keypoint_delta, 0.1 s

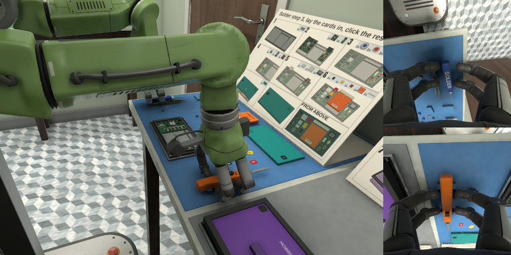R 81 347 360, 16 99 7, -39 0 92, 26, tips 18 -21 131, 18 21 131, -18 21 131, -18 -21 131. L -92 346 702, 12 99 3, -24 0 97, 27, tips 18 22 130, 18 -21 130, -18 -22 130, -18 22 131. Base. Camera 350, 3 53 85, 100 -6 0

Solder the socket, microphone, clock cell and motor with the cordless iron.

R501500500500501500500501500t500500500i500500500m500500500r500500500 L500502500499500505501501496t500500500i500499501m500499500r500500500 B500500500
